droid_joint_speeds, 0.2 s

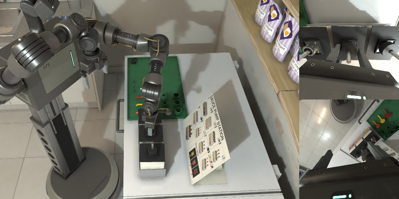R joints 136 -4 -87 112 -68 41 -145, 313 48 542, 0 0 -100, 0 100 0, 110. L joints 89 21 -109 92 -70 -2 6, 532 168 203, 1 0 -100, 42 -91 0, 54. Torso joints 937. Base. Camera 1050 -587 1434, -39 55 -74, 82 58 0

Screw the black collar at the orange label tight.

[-0.08, -0.03, -0.02, 0.07, 0.03, -0.11, 0.07, 0.00, -0.14, 0.00, 0.09, -0.08, -0.06, -0.10, 1.89, 0.51, 0.042, 0.000, 0.000, 0.00]
